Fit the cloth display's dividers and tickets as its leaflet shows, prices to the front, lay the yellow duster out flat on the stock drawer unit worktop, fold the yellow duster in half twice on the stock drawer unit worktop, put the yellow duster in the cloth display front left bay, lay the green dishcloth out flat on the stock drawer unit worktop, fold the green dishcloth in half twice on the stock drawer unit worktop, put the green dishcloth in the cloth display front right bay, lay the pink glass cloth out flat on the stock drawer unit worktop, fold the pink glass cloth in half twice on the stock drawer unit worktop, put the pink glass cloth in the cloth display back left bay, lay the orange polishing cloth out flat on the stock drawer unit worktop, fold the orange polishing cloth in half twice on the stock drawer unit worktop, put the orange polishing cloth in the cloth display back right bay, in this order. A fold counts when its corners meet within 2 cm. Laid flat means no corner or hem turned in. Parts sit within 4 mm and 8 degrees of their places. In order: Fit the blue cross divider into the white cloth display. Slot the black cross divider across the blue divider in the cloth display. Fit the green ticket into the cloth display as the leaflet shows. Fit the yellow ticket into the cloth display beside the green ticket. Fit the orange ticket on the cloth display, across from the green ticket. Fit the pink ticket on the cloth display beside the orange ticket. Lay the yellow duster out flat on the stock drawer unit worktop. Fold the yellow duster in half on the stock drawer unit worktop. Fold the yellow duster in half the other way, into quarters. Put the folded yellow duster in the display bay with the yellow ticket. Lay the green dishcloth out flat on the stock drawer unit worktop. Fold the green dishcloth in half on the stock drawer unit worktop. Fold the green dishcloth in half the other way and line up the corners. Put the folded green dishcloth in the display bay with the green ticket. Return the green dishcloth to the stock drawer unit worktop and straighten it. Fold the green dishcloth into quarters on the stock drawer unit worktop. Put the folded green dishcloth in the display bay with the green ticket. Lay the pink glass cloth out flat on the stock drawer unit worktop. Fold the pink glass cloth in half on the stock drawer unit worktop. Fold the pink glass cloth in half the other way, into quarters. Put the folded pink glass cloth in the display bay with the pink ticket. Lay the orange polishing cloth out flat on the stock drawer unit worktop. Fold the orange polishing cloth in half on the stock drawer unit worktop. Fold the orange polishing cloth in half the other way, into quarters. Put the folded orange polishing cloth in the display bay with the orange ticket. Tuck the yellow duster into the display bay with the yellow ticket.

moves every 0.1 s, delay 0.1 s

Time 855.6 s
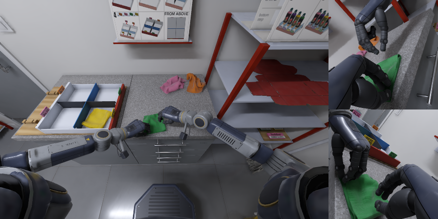C552 R498642341464591520421458545006t515536624i524557625m507557626r490540566l479539560e600609274 L475654328532591527430541441005t515462623i524443625m506442626r490460567l478461560e381585262 E500552

L500503499t500514503
Lt500515503
hold
hold
hold
Lt501515503
hold
hold
hold
Lt501515503
hold
hold
L500503498
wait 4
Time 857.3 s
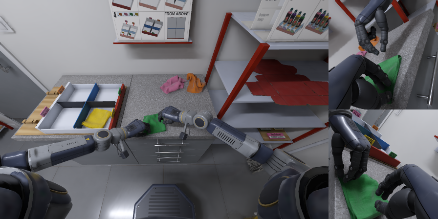C552 R498642341464591520421458545006t515536624i524557625m507557626r490540566l479539560e600609274 L475653329532591527430541441008t515465625i524443625m506442626r490460567l478461560e381585262 E500552

L499503499
hold
Lt501513503
hold
hold
Lt500512502
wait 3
L500503499
Lt500512501
Lt500511501
hold
hold
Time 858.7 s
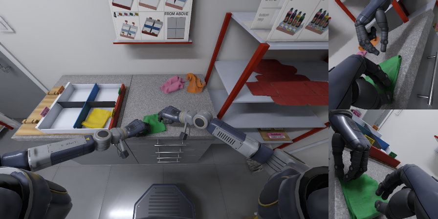C552 R498642341464591520421458545006t515536624i524557625m507557626r490540566l479539560e600609274 L475653328532591526430541441008t515465624i524443625m506442626r490460567l478461560e381585263 E500552

Lt500510502
Lt500509502
L499504499
Lt500508502
hold
L500503499
Lt500509502
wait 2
